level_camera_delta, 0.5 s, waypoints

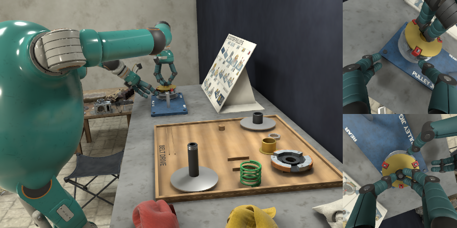R -48 349 1411, 0 100 0, -91 0 42, 11, tips 0 -14 145, 12 14 146, -12 13 147. L -125 402 1419, 67 71 22, 52 -24 -82, 80, tips 0 49 146, 12 -48 147, -12 -48 147. Base. Camera 441, -2 34 94, 100 7 0

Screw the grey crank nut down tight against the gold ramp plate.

R500501500499455500508t500495500i500505500m500505500 L502502503501498501496t500496500i500500500m500500500 B500500500
